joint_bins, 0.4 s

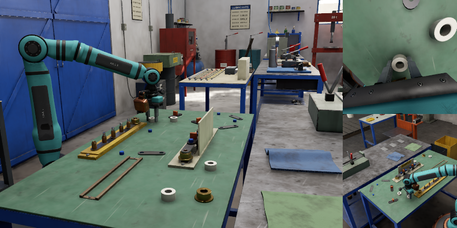R joints -39 -8 119 0 69 135, 441 311 16, 0 0 -100, 100 -9 0, 38. Base. Camera 1164 -1110 429, -38 89 -24, 92 39 -2

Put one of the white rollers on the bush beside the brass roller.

132 122 124 129 138 128 65 128 128 128
